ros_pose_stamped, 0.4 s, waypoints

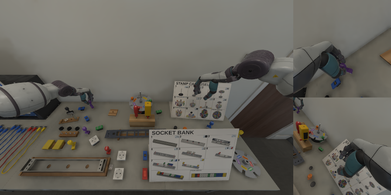R 638 -327 1084, -1 1 -100, 91 42 0, 35, tips 21 30 153, 34 86 155, 9 86 154. L 796 493 874, 1 0 -100, -100 9 -1, 17, tips 21 -39 153, 34 -77 155, 9 -75 154. Base. Head 0 42. Camera 196 0 1458, 74 0 -67, 0 -100 0
right_pose: {position: {x: 0.6377, y: -0.3270, z: 1.0844}, orientation: {x: -0.537, y: -0.843, z: -0.001, w: 0.004}}
right_gripper: {position: 0.0351}
right_thumb: {thumb_x: 0.0209, thumb_y: 0.0302, thumb_z: 0.1534}
right_index: {index_x: 0.0342, index_y: 0.0855, index_z: 0.1545}
right_middle: {middle_x: 0.0087, middle_y: 0.0859, middle_z: 0.1543}
left_pose: {position: {x: 0.7956, y: 0.4926, z: 0.8741}, orientation: {x: -0.676, y: 0.737, z: -0.004, w: 0.002}}
left_gripper: {position: 0.0167}
left_thumb: {thumb_x: 0.0208, thumb_y: -0.0388, thumb_z: 0.1528}
left_index: {index_x: 0.0336, index_y: -0.0766, index_z: 0.1547}
left_middle: {middle_x: 0.0086, middle_y: -0.0751, middle_z: 0.1540}
base: {forward: 0.0000, left: 0.0000, turn_left: 0.000}
head: {pan: 0.000, tilt: 0.734}

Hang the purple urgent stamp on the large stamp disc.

right_pose: {position: {x: 0.6374, y: -0.3270, z: 1.0843}, orientation: {x: -0.537, y: -0.843, z: -0.001, w: 0.004}}
right_gripper: {position: 0.0355}
right_thumb: {thumb_x: 0.0211, thumb_y: 0.0300, thumb_z: 0.1534}
right_index: {index_x: 0.0342, index_y: 0.0854, index_z: 0.1545}
left_pose: {position: {x: 0.7801, y: 0.4129, z: 0.8955}, orientation: {x: -0.682, y: 0.731, z: -0.005, w: 0.001}}
left_gripper: {position: 0.0019}
left_thumb: {thumb_x: 0.0228, thumb_y: -0.0454, thumb_z: 0.1511}
left_index: {index_x: 0.0327, index_y: -0.0716, index_z: 0.1537}
left_middle: {middle_x: 0.0086, middle_y: -0.0729, middle_z: 0.1528}
base: {forward: 0.0000, left: -0.0003, turn_left: 0.000}
